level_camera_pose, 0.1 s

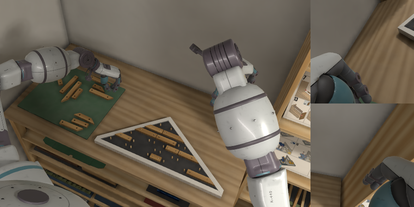R 266 823 728, 0 100 0, 78 0 62, 119, tips 21 -14 152, 30 130 154, 6 130 155. L -175 1304 1153, -1 100 1, -94 -1 -33, 1, tips 21 -46 153, 34 -68 155, 9 -66 155. Base. Camera 1391, 3 78 63, 100 -3 0
R567706432500600500578500562119t500500500i500500500m500500500 L456826538499600501406499467001t500500500i500500500m500500500 B500500500

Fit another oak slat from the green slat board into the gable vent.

R566706432 L456826539499600500406499467000t500499500i500501499m500498499
